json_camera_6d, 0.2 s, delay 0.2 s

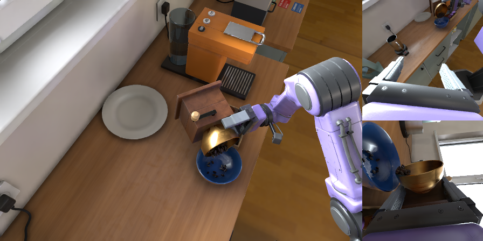R 122 29 780, -91 32 -25, 10 -43 -90, 93. L 174 509 312, -41 -36 84, 88 8 47, 94. Camera 1689, 6 -52 -85
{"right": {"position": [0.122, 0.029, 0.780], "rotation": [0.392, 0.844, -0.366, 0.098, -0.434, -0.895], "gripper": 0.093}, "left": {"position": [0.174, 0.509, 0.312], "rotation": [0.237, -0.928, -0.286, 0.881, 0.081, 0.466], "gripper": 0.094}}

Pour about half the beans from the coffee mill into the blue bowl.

{"right": {"position": [0.129, 0.039, 0.770], "rotation": [0.356, 0.923, -0.146, 0.199, -0.227, -0.953], "gripper": 0.084}, "left": {"position": [0.175, 0.510, 0.311], "rotation": [0.237, -0.928, -0.287, 0.881, 0.081, 0.466], "gripper": 0.094}}
